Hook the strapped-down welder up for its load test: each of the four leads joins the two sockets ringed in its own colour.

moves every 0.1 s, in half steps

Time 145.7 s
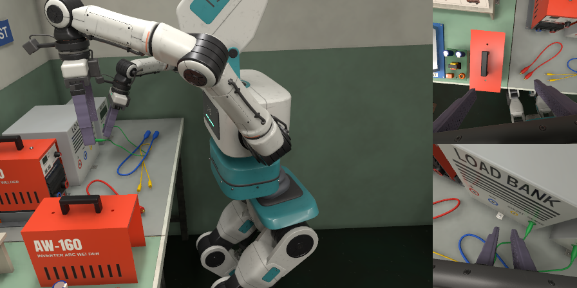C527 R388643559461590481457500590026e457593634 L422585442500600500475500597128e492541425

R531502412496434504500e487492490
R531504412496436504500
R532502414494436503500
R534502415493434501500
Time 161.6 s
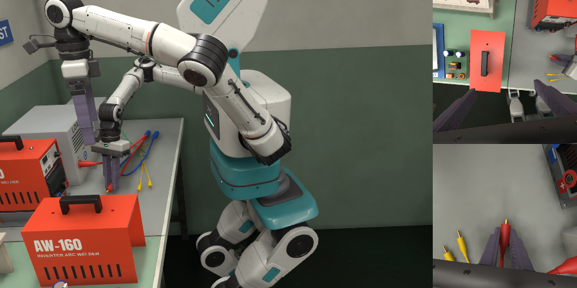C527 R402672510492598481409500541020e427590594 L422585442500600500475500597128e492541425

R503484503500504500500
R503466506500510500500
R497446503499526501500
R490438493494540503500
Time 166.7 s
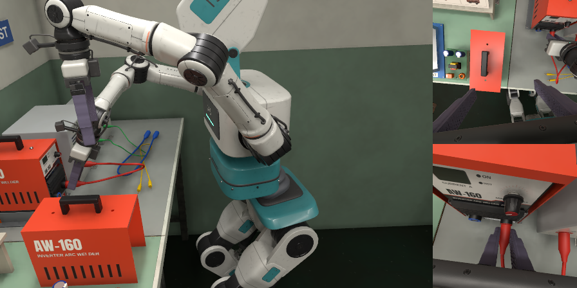C527 R376658494457590500499499600020e425581565 L422585442500600500475500597128e492541425

hold
hold
hold
R503496500
R508486500
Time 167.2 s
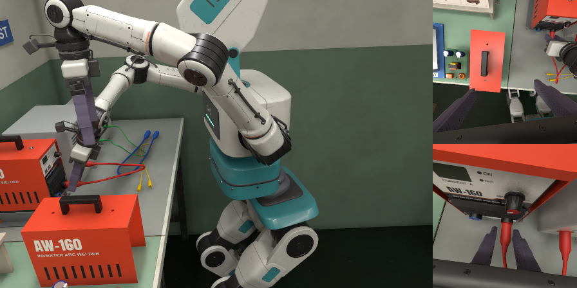C527 R377658494458591500498499600034e425582565 L422585442500600500475500597128e492541425

R517470500
R531448503500496500500
R542434506500490500500
R554438517500470497500
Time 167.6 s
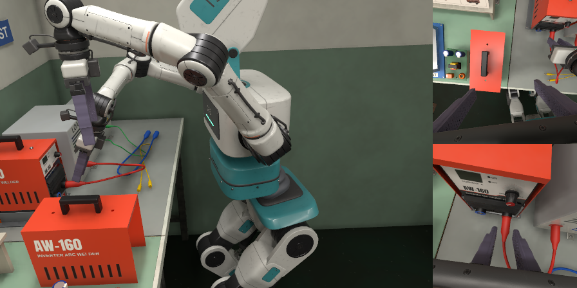C527 R383647495457590498495499600034e427576569 L422585442500600500475500597128e492541425

R561452527500450494497
R561466532500440494500
R561476532501436496500e519500589
R561484532503436494500e520508582
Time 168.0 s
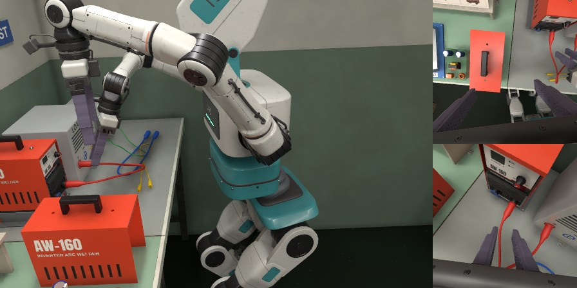C527 R397639501464591481454500589031e430573588 L422585442500600500475500597128e492541425

R559490534503436494497e520518576
R561496535503436494500e520524571
R562502537503438494500e521526564
R562508537504438496500
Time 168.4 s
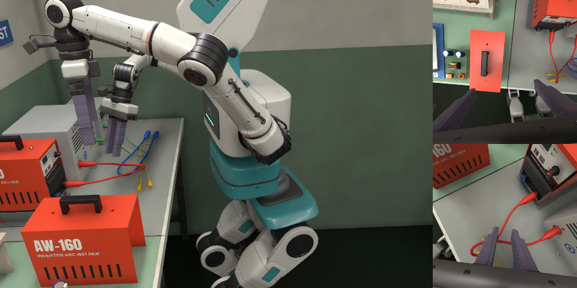C527 R410637509479593469418500557028e435578605 L422585442500600500475500597128e492541425

R561514538504436496496
R562522539504436496500
R562526539504438499500
R557528537504442499500
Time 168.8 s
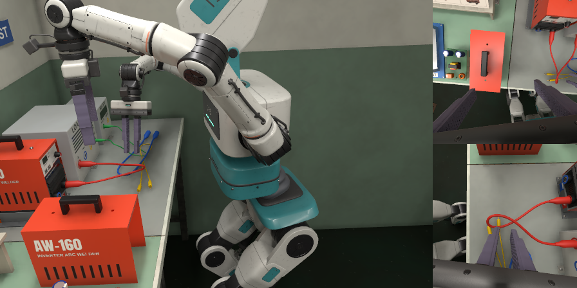C527 R424642518496594466401500512024e439585615 L422585442500600500475500597128e492541425

R551530534504448499500
R537526525503460500500
R525516517503474500500e506504508
R511508508501488499500e503500503
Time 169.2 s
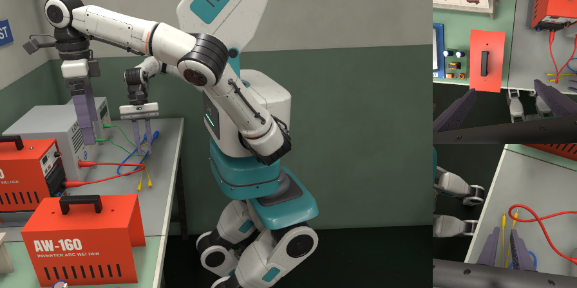C527 R433647524507595469402501481024e441589619 L422585442500600500475500597128e492541425

R503502503e501496499
Re500498497
hold
R500504497
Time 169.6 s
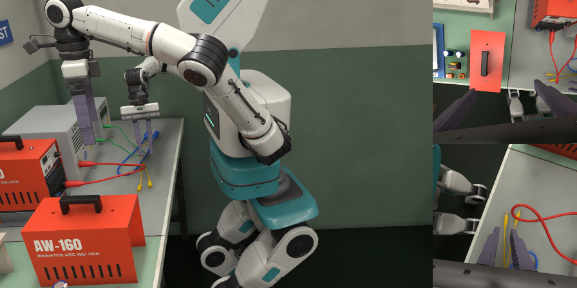C527 R433647525508595469402501479024e441589619 L422585442500600500475500597128e492541425

R501518493500498500500
R501538487
R501562479499500501500
R504580473
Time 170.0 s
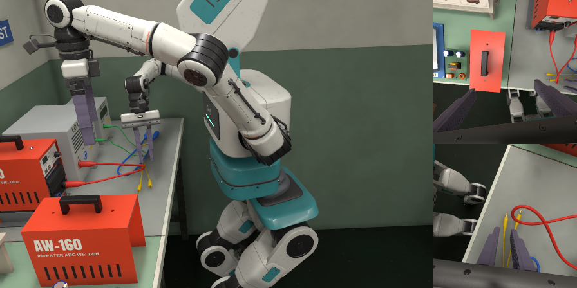C527 R433656522508595469402501478024e439592617 L422585442500600500475500597128e492541425

R506578472
R504566476
R503550483e486512480
R503536489
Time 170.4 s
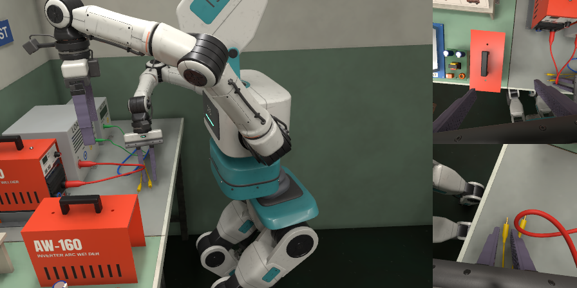C527 R435671516508595469402501478024e435597612 L422585442500600500475500597128e492541425

R500518494
hold
R500502500
R500502500500500500476
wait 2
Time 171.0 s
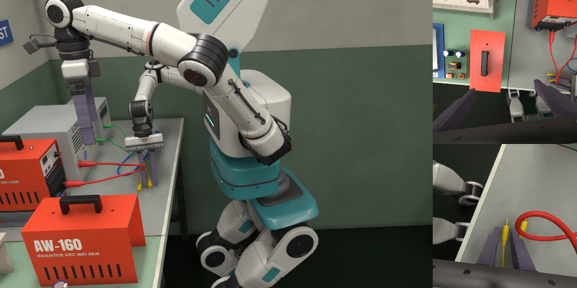C527 R435673516507595468402500479024e434597611 L422585442500600500475500597128e492541425

hold
hold
hold
hold
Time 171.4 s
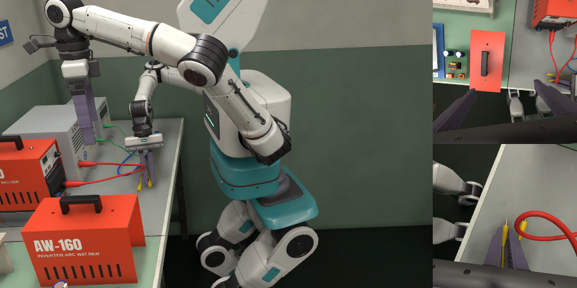C527 R435673516507595468402500479011e434597611 L422585442500600500475500597128e492541425

hold
R516494499500498500500
R533486496
R541478487500498500500
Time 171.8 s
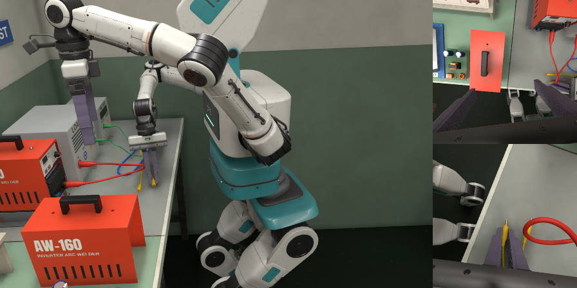C527 R439671515507595468402500478011e434597611 L422585442500600500475500597128e492541425

R544478476
R537482455500496500500
R530488436500494500500
R521492425
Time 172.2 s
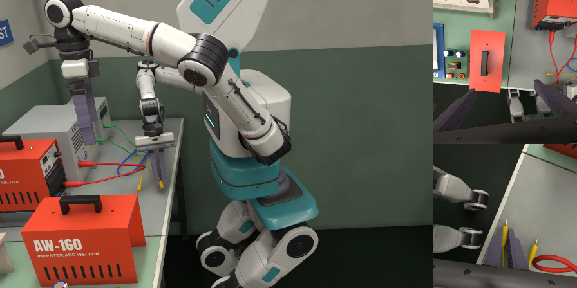C527 R447667504508595469403500475011e429594600 L422585442500600500475500597128e492541425

R517496418499496499500e470490408
R513498417499496499500
R510498417497496500500
R508498418
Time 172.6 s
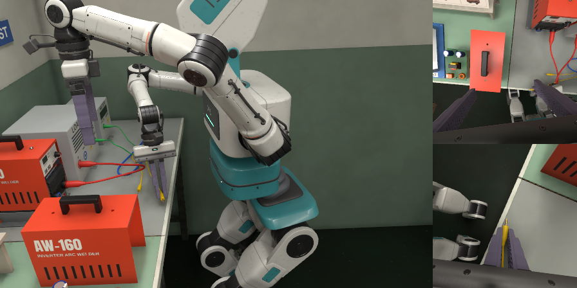C527 R450667485510595469404501472011e423593580 L422585442500600500475500597128e492541425

R507498417
R505498418500500500500
R504500417
R503500418
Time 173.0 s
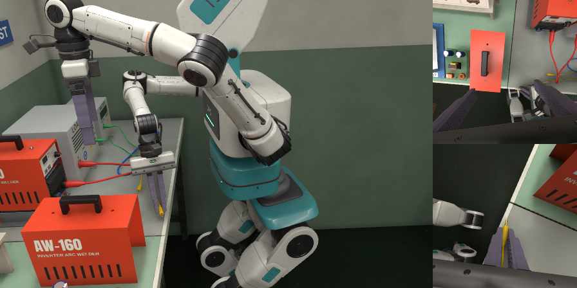C527 R451667467510595470404501472011e423594561 L422585442500600500475500597128e492541425

R504500422
R503500438
R501500456e510496462
R500498477
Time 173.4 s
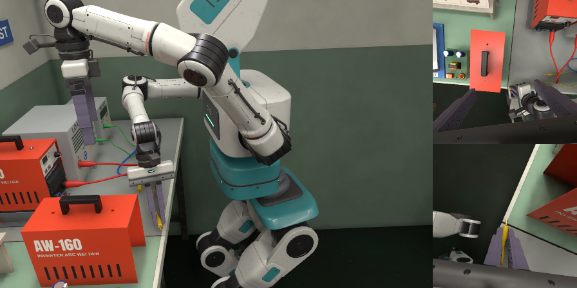C527 R452667454510595469404501472011e426594548 L422585442500600500475500597128e492541425

hold
R499500501499500501500
R499500501
hold
R500498503
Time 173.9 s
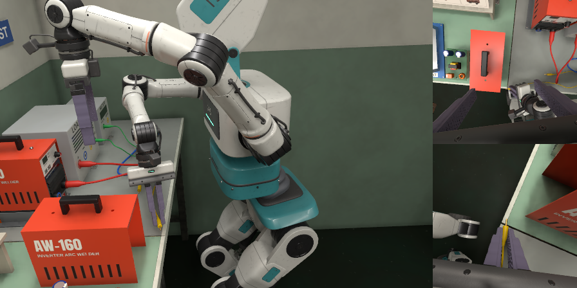C527 R452667454509595469404500472011e426594547 L422585442500600500475500597128e492541425

R499490516500504500500
R496478533500508500500
R493464555500514500500
R490450575501518499500
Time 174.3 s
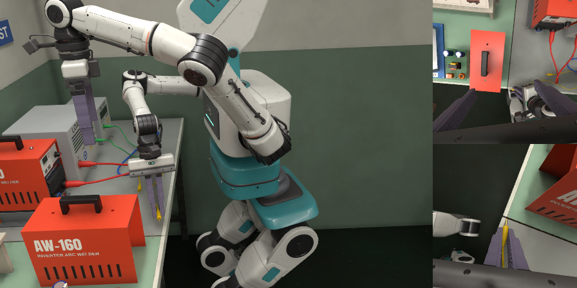C527 R451662461507594468402500478011e424590555 L422585442500600500475500597128e492541425

R490446589501524499500
R490446600501528499500
R490454609503532500500
R492466613503534500500
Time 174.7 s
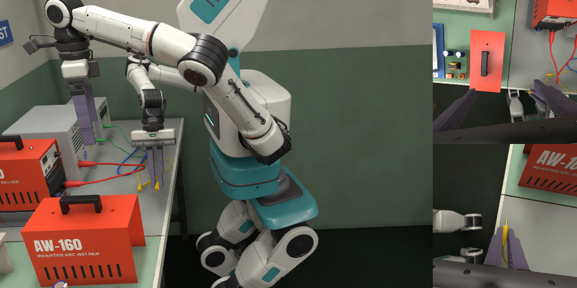C527 R449650483500594467400500499011e425582577 L422585442500600500475500597128e492541425

R493476615501538499500e530478609
R493482617501542499500e540484613
R489486619501542499500e550496612
R482488617504542499500e555504612
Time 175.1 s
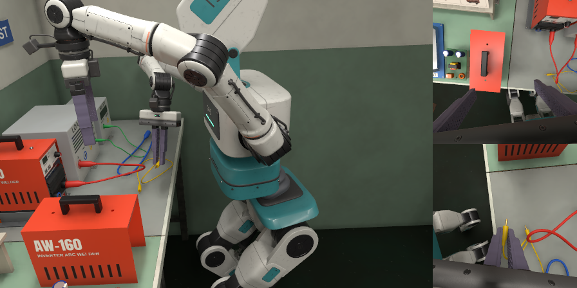C527 R446646508490594468404500529011e433580603 L422585442500600500475500597128e492541425

R469490616504542499500
R456492612503544500500
R442494606501544499500
R431496601501542499500
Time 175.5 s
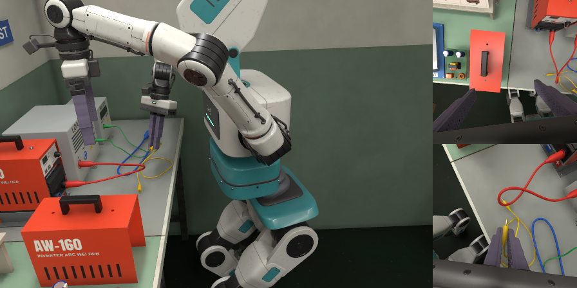C527 R437643533481594473419501558011e448586626 L422585442500600500475500597128e492541425

R424496599503540500500
R422496598503540500500
R422498598503540500500
R424498596503540500500
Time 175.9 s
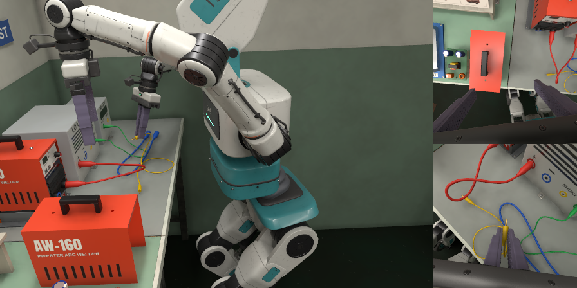C527 R420643554475595480440501580011e461594637 L422585442500600500475500597128e492541425

R427498599501538501500
R432502605501536501500
R439504609503534500500
R445506609503530500500
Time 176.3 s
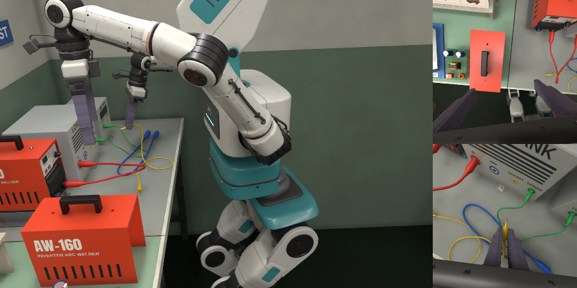C527 R405643576471595488464501593011e470599641 L422585442500600500475500597128e492541425

R452510610501528501500
R458512613501526501500
R461512613501524501500
R462512612501522501500
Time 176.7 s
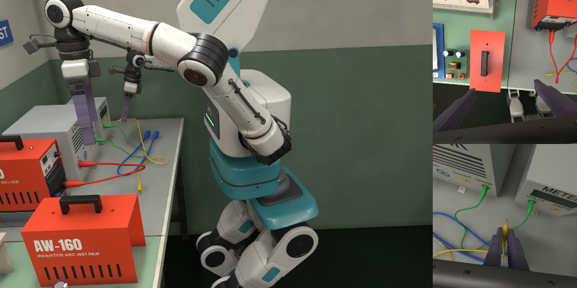C527 R395645601469595494483501599011e477602644 L422585442500600500475500597128e492541425

R462516606503520500500
R463520596503518500500
R465530575501514501500
R465536552501508501500
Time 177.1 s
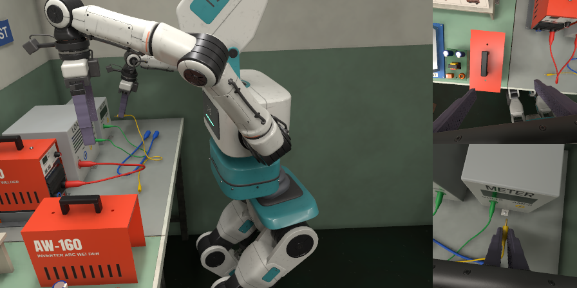C527 R387650622468595498496500600011e478603644 L422585442500600500475500597128e492541425

R469536534
R475530520
R487518510
hold
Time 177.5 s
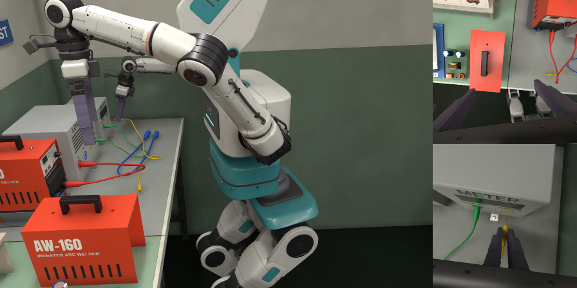C527 R381656627468595500498500600011e476602644 L422585442500600500475500597128e492541425

hold
hold
R499498499
R494498500
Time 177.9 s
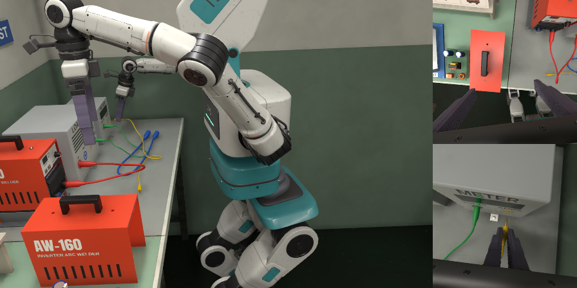C527 R381656627468595500498500600011e476602644 L422585442500600500475500597128e492541425

R492500500
R489500500
R489500500499502501500
R489500500
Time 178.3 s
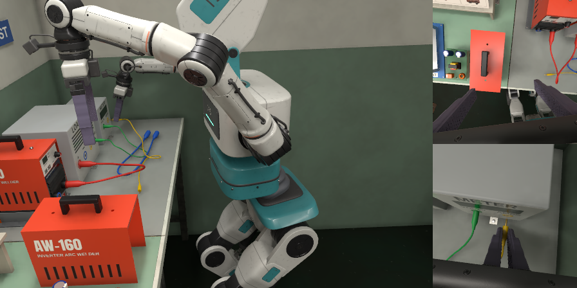C527 R379656627467595499499500600011e474602643 L422585442500600500475500597128e492541425

R489500500500500500500
R489500500
R489500500
R489500500
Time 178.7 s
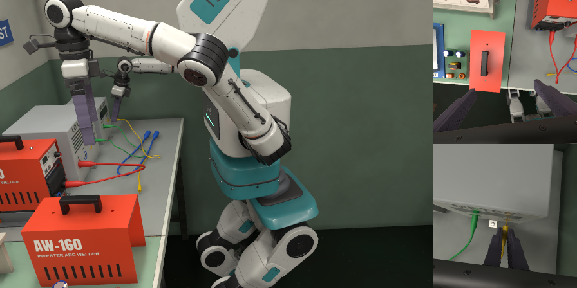C527 R377656627468595499499500600011e472602642 L422585442500600500475500597128e492541425

R487500499
R487498499
R487498499
R486498500
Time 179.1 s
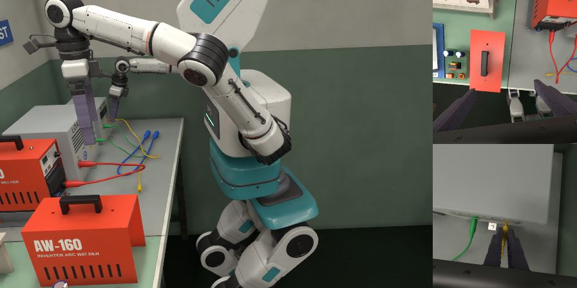C527 R375656627469595499498500600011e469601641 L422585442500600500475500597128e492541425

R484498499
R482500499
R479500499
R476500499
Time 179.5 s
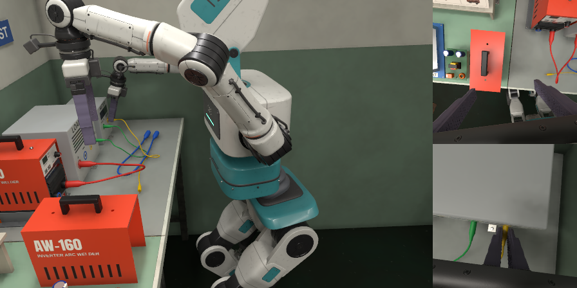C527 R373656627469595499498500600011e467601640 L423585442500600500475500597128e492541425

R476498499
R472500500
R467500499
R497504500500500500500
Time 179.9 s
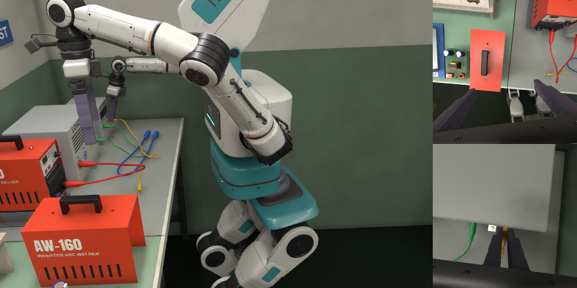C527 R373656627472596499498500600011e465601639 L423585442500600500475500597128e492541425

hold
hold
hold
hold
R497504500
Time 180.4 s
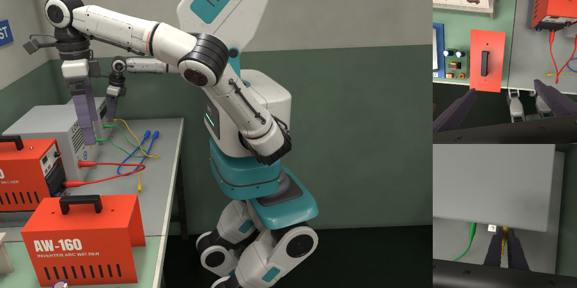C527 R373656627471596499498500600011e466601640 L423585442500600500475500597128e492541425

hold
R500504500
R503502500 L499500501
hold
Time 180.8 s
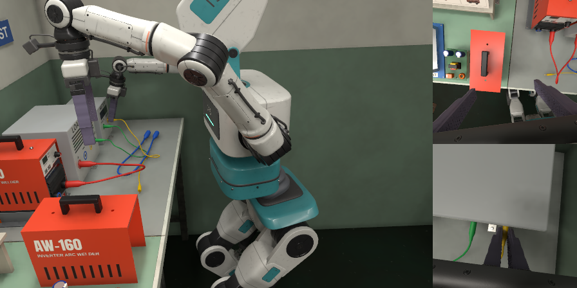C527 R373657627470596499498500600011e467601640 L422585442500600500475500597128e492541425

R504502501
hold
hold
R500500500500500500500
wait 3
R501500501500500500515
hold
hold
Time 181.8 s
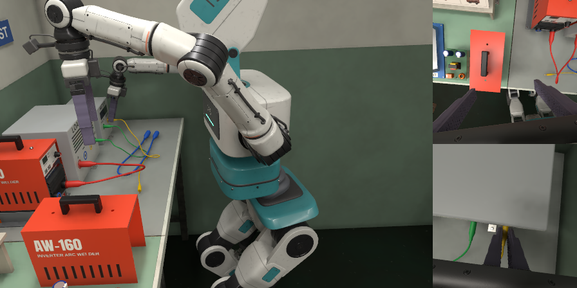C527 R373657627470595499498500600019e467601640 L422585442500600500475500597128e492541425

hold
hold
hold
R501494499
R510480499500500497500
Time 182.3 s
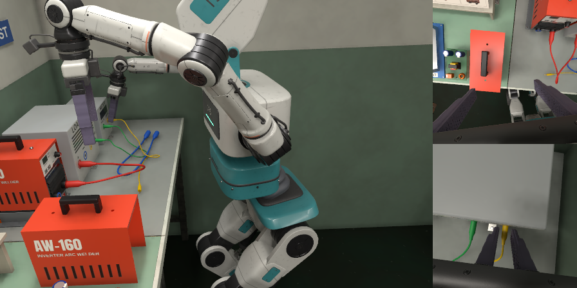C527 R374656627471596499498500600026e467601640 L422585442500600500475500597128e492541425

R520464497
R533442487500494500500
R540436466500484503500
R542458429500466503500
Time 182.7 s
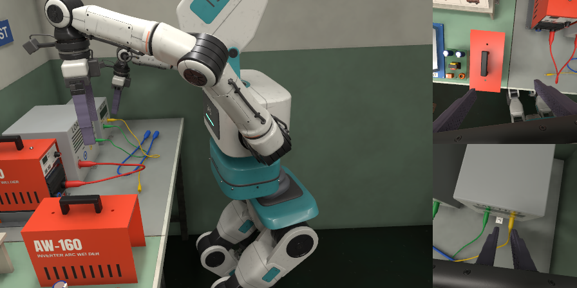C527 R381644621470595496489500599026e471600642 L422585442500600500475500597128e492541425

R544486400499452501500
R544502388497448503500
R544506385496446504500
R544506385496446504500
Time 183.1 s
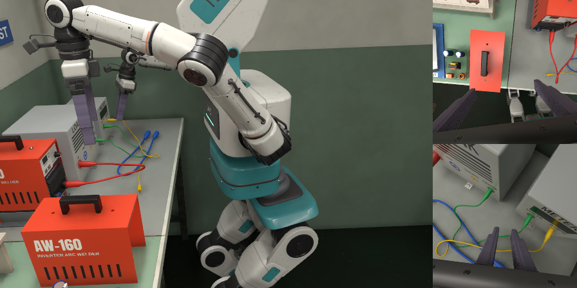C527 R391644597471594483451500587026e474601643 L422585442500600500475500597128e492541425

R544504385497446503500
R545504384496446501500
R546506385494446503500
R546506385494446503500
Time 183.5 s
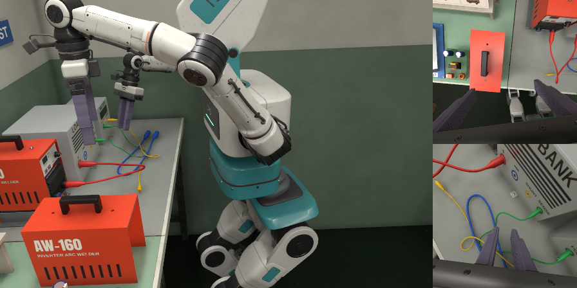C527 R402645572478593471420500560026e471601642 L422585442500600500475500597128e492541425

R546504385493446501497e462490482
R548504387493446501500e453488476
R549502388493446501500e448484470
R548504390494448500500
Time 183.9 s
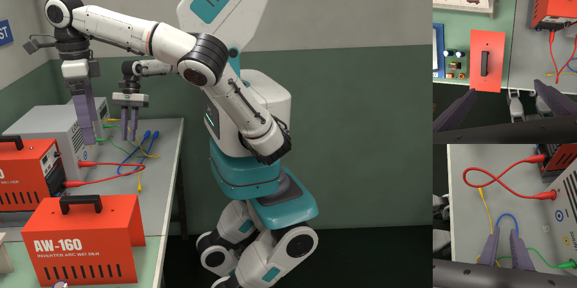C527 R413645547491591460403501523023e460598637 L422585442500600500475500597128e492541425

R546504391494448500500
R546504399494452500500
R539502412494458500500
R530502436494468500500
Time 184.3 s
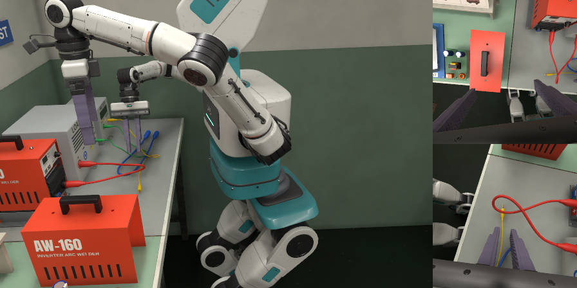C527 R423646526506590457401501488023e446596626 L422585442500600500475500597128e492541425

R518502459496480499500
R507500482497490500500
R501498496
hold
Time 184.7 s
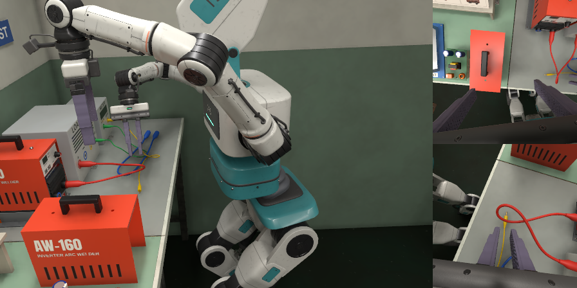C527 R424646522509589456402501481023e442597622 L422585442500600500475500597128e492541425

hold
R499518499
R500540494
R501564487
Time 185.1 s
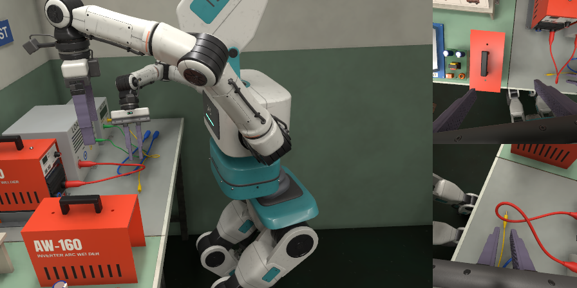C527 R424652521509589456402501481023e442598622 L422585442500600500475500597128e492541425

R501578479500502500500e489516489
R504574473e484516484
R504562470
R506546472
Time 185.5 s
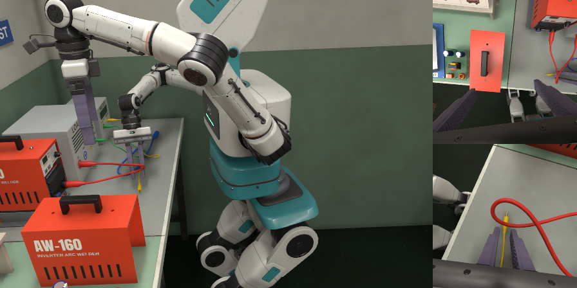C527 R425668515509589456402501482023e439603618 L422585442500600500475500597128e492541425

R506530472
R504522473
R503520477
R503512486
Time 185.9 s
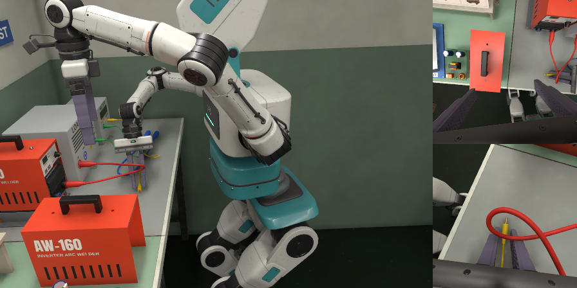C527 R426672510509590456402501482023e435605613 L422585442500600500475500597128e492541425

hold
hold
R500502500500500500477
hold
hold
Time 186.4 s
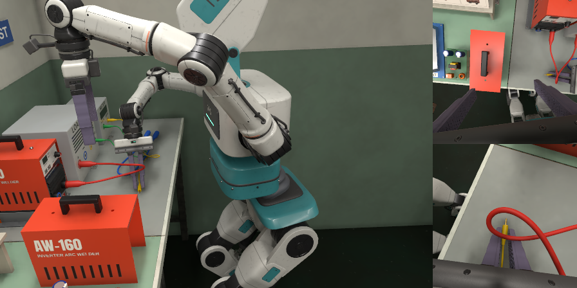C527 R426672510508590456402500482012e435605613 L422585442500600500475500597128e492541425

R501502499
hold
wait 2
R499494516500502500500
R496484535500504500500
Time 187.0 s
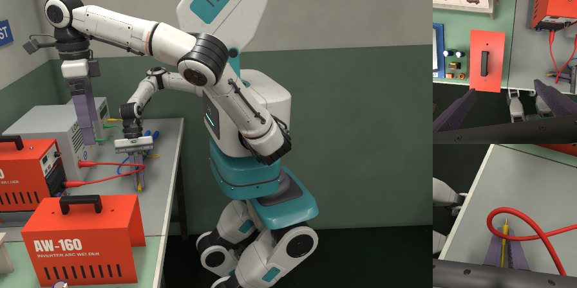C527 R426672511508590456402500483011e436605614 L422585442500600500475500597128e492541425

R492468559500508500500
R490458578500512500500
R480454588500526500500 L500500500
R472452591500544500500
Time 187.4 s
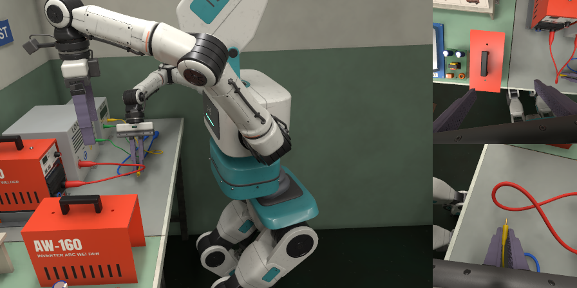C527 R423664527502589455400500495011e448602628 L422585442500600500475500597128e492541425

R468454584501556499500
R462458575501562499500
R459462567501566499500
R456468564501566501500
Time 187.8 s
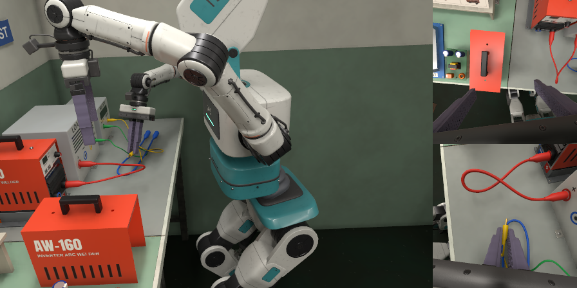C527 R415654544482589459409501541011e462601638 L422585442500600500475500597128e492541425

R453476555501566501500
R449486545500568500500
R445496535500568500500
R441504528500566500500e466490480
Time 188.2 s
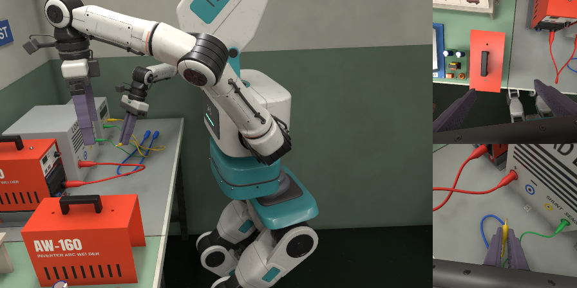C527 R404650555464589473441500581011e463600638 L422585442500600500475500597128e492541425

R441508526500566500500e458488475
R442508524500566500500e452488469
R442514519501558501500
R442518516501546501500
